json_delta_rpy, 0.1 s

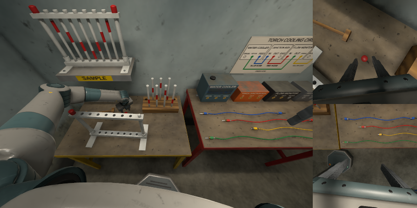R 411 -537 481, 0 0 -100, 0 -100 0, 128. L 646 372 61, 19 23 -95, 77 -63 0, 56. Base. Camera 132 10 824, 64 10 -76, 15 -99 0

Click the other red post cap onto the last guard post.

{"left": {"position": {"x": 0.6, "y": 1.2, "z": -6.0}, "grip": 0.40}}
